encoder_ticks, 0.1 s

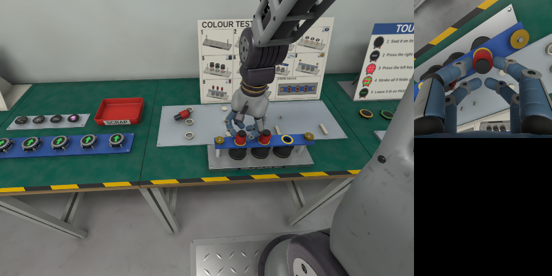R joints -8 13 133 0 34 -53, 664 49 121, 0 0 -100, 49 87 0, 27, tips 18 -21 147, 18 22 147, -18 10 143, -18 -10 143. Torso joints 384. Base. Head -4 51. Camera 297 185 546, 63 -4 -78, -7 -100 0
1962,2198,3565,2047,2432,1446,27,18,-21,147,18,22,147,-18,10,143,-18,-10,143,384,0,0,2048,2005,2626

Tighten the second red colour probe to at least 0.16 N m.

1972,2190,3577,2046,2422,1756,12,18,-13,144,18,9,143,-18,9,143,-18,-9,143,384,0,0,2048,2005,2626
